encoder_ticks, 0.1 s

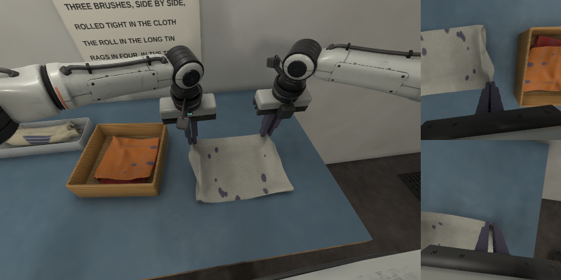R joints 86 51 -92 100 79 -80 52, 513 -258 82, 16 0 -99, -4 -100 0, 10. L joints 89 5 -97 75 83 -80 -111, 522 -24 82, 15 -1 -99, 3 100 0, 2. Torso joints 376. Base. Head -10 50. Camera 146 -14 521, 63 -11 -77, -18 -98 0
3021,2627,1004,3180,2950,1143,2641,10,3064,2109,945,2902,2991,1141,786,2,376,0,0,2048,1933,2616

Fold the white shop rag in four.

3052,2650,1028,3230,2958,1112,2662,8,3101,2127,963,2962,2987,1115,824,4,376,0,0,2048,1932,2616
